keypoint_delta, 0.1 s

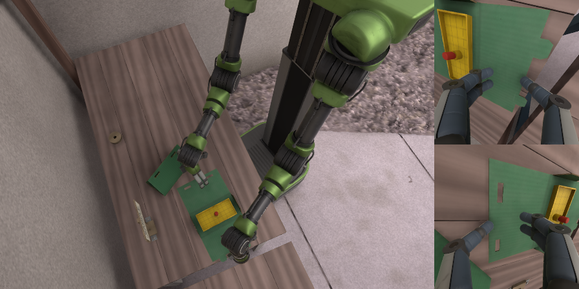R -121 1315 414, 26 91 -32, 57 -41 -71, 45, tips 0 -32 146, 12 30 147, -12 30 147. L 11 1315 146, -23 92 32, 52 39 -76, 45, tips 0 32 145, 12 -30 147, -12 -30 146. Base. Camera 2194, -3 91 41, 100 3 0

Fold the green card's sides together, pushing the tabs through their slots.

R499501498502498494498501501t500503500i500500500m500500500 L500502502491495513507505490t500494499i500500500m500500500 B500500500
